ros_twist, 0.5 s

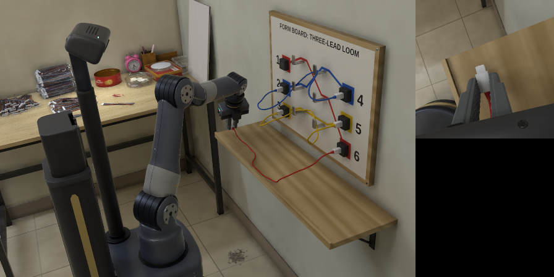R 481 338 44, 6 39 -92, 100 -8 3, 15. Base. Camera -173 -1193 844, 30 84 -45, 92 -38 -9

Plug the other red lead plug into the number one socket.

twist: {linear: {x: 0.005, y: -0.034, z: 0.136}, angular: {x: -0.43, y: -0.35, z: -0.34}}
gripper: {position: 0.000}
cmd_vel: {linear: {x: 0.000, y: 0.000}, angular: {z: 0.000}}
